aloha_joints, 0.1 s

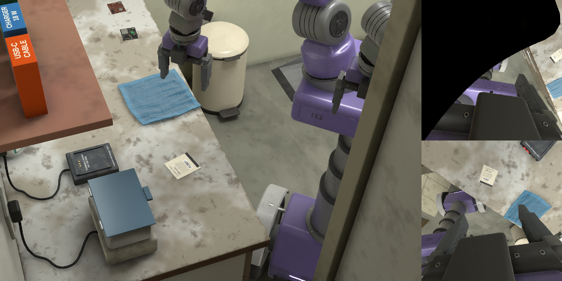R joints 25 1 -8 111 -20 58 -24, 308 -425 1129, 0 0 -100, 0 -100 0, 94. L joints -38 20 0 97 -16 76 44, 363 -7 1230, 0 0 -100, 0 -100 0, 94. Torso joints 309. Camera 1368 25 2164, -64 -23 -74, -37 93 4
[-0.665, 0.343, -0.003, 1.701, -0.281, 1.329, 0.762, 1.00, 0.433, 0.021, -0.144, 1.941, -0.343, 1.011, -0.417, 1.00, 0.309]

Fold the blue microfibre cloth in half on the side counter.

[-0.667, 0.340, -0.001, 1.689, -0.280, 1.343, 0.761, 1.00, 0.438, 0.015, -0.131, 1.933, -0.342, 1.026, -0.415, 1.00, 0.284]
